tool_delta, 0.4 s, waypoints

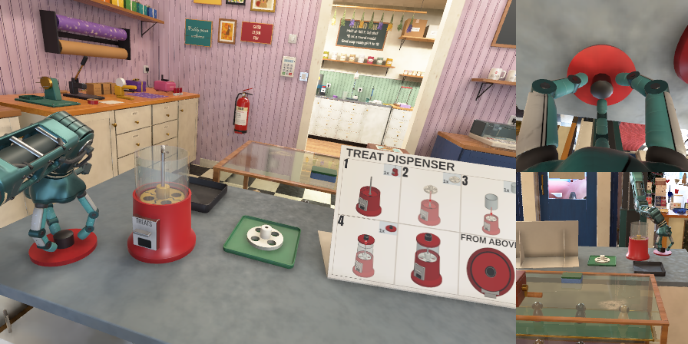R -368 377 500, 0 100 0, 84 0 -55, 49, tips 0 -33 152, 28 16 152, -29 16 152. Base. Camera 410, 4 35 94, 99 -12 0

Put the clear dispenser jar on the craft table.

R504502412500500503551t500472500i524514500m476514500 B500500500
